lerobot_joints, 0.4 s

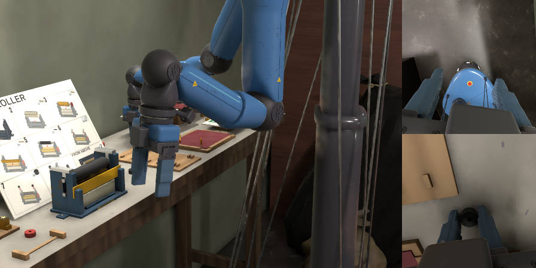R joints 27 20 61 0 -81 -96, 497 -427 14, 0 0 -100, 93 -36 0, 27. L joints 51 -8 128 1 -112 -6, 277 458 196, 10 10 -99, 70 -71 0, 72. Torso joints 828. Camera 38 1598 624, 12 -96 -27, -99 -12 0
{"right_j1.pos": 26.8, "right_j2.pos": 19.9, "right_j3.pos": 61.0, "right_j4.pos": -0.2, "right_j5.pos": -80.6, "right_j6.pos": -95.9, "right_grip.pos": 29, "left_j1.pos": 51.5, "left_j2.pos": -7.7, "left_j3.pos": 128.1, "left_j4.pos": 0.9, "left_j5.pos": -112.3, "left_j6.pos": -6.4, "left_grip.pos": 77, "t1.pos": 828.4}

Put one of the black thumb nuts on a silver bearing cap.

{"right_j1.pos": 26.7, "right_j2.pos": 19.6, "right_j3.pos": 62.3, "right_j4.pos": -0.2, "right_j5.pos": -81.6, "right_j6.pos": -95.8, "right_grip.pos": 0, "left_j1.pos": 51.5, "left_j2.pos": -7.7, "left_j3.pos": 128.1, "left_j4.pos": 0.9, "left_j5.pos": -112.3, "left_j6.pos": -6.4, "left_grip.pos": 77, "t1.pos": 828.4}
